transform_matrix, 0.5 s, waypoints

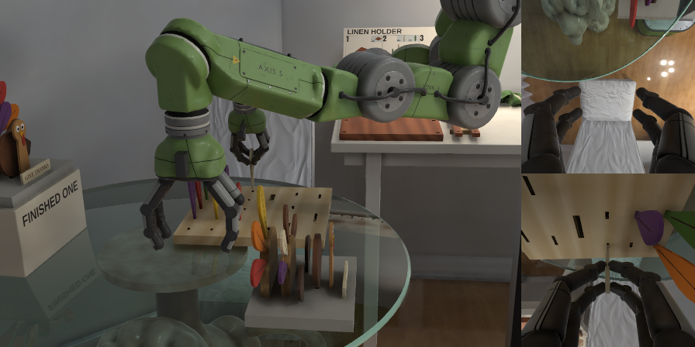R 561 -313 119, 0 -36 -93, 100 0 0, 0, tips 18 -9 146, 18 8 146, -18 8 146, -18 -9 146. L 503 502 260, 0 0 -100, -100 0 0, 79, tips 18 48 147, 18 -47 147, -18 -47 147, -18 47 147. Base. Camera 267 1365 651, 15 -93 -32, -99 -15 -3
right matrix: 0.002 1.000 0.000 0.561 0.935 -0.001 -0.356 -0.313 -0.356 0.001 -0.935 0.119; gripper: 0.000; thumb: 0.018 -0.009 0.146; index: 0.018 0.008 0.146; middle: -0.018 0.008 0.146; ring: -0.018 -0.009 0.146
left matrix: -0.003 -1.000 0.005 0.503 -1.000 0.003 -0.004 0.502 0.004 -0.005 -1.000 0.260; gripper: 0.079; thumb: 0.018 0.048 0.147; index: 0.018 -0.047 0.147; middle: -0.018 -0.047 0.147; ring: -0.018 0.047 0.147
base: 0.000 0.000 0.000

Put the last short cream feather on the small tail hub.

right matrix: 0.001 1.000 -0.005 0.506 0.960 -0.003 -0.279 -0.146 -0.279 -0.004 -0.960 0.178; thumb: 0.018 0.003 0.140; index: 0.018 -0.010 0.137; middle: -0.018 -0.010 0.137; ring: -0.018 0.009 0.137
left matrix: -0.003 -1.000 0.005 0.503 -1.000 0.003 -0.004 0.502 0.004 -0.005 -1.000 0.259; gripper: 0.080; thumb: 0.018 0.047 0.147; index: 0.018 -0.048 0.146; middle: -0.018 -0.048 0.147
